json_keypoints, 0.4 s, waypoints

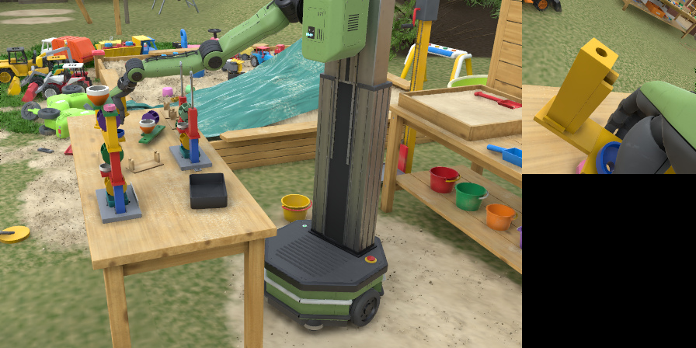R 608 -567 88, 2 2 -100, 49 -87 -1, 51, tips 15 12 124, 21 77 125, 4 77 125, -13 77 122. Base. Camera 1552 1247 776, -62 -66 -42, -73 68 1
{"arm": {"points": [605.9, -569.1, 208.2, 590.5, -535.7, 88.7, 624.9, -597.4, 87.9], "thumb": [14.7, 11.7, 124.4], "index": [20.9, 77.2, 125.3], "middle": [3.7, 77.4, 125.2], "ring": [-12.9, 77.3, 121.6]}, "base": [0.0, 0.0, 0.000]}

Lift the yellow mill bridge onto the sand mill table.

{"arm": {"points": [605.7, -569.4, 165.7, 593.8, -542.8, 46.0, 620.8, -591.6, 45.5], "thumb": [15.5, 34.5, 120.5], "index": [21.1, 64.3, 123.3], "middle": [3.9, 70.6, 123.8], "ring": [-12.6, 74.3, 121.1]}, "base": [0.1, 0.0, 0.000]}
